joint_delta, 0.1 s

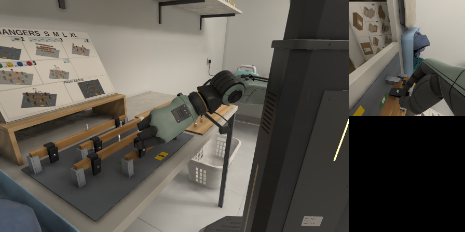R joints -122 -18 118 -24 -41 -37, -83 429 93, 37 71 -60, -87 49 5, 5, tips 20 39 148, 22 73 150, 8 54 76, -13 51 67. Torso joints 683. Base. Camera -544 335 346, 93 3 -36, 3 -100 2

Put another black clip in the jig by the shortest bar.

R504499487495518501495t501511497i501490497m500499501r500499501 B500500500
